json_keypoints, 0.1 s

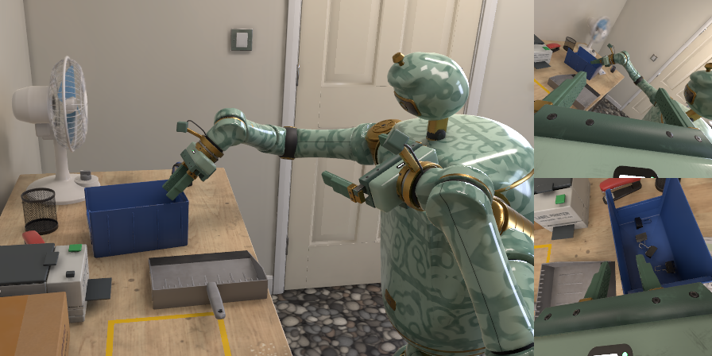R 633 -270 1005, 69 9 -71, 14 -99 0, 42. L 358 223 1259, 33 -94 -7, -86 -33 38, 110. Camera 689 1061 1585, -20 -90 -38, -98 20 4
{"right": {"points": [549.7, -281.1, 1090.9, 628.7, -239.1, 1005.2, 637.2, -300.3, 1005.4]}, "left": {"points": [318.6, 336.2, 1267.0, 301.9, 201.8, 1283.4, 414.3, 244.6, 1234.1]}}

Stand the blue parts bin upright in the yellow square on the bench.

{"right": {"points": [558.3, -275.9, 1067.9, 637.8, -234.2, 982.5, 646.3, -295.4, 982.9]}, "left": {"points": [318.8, 336.3, 1266.9, 302.1, 201.9, 1283.2, 414.5, 244.7, 1234.0]}}
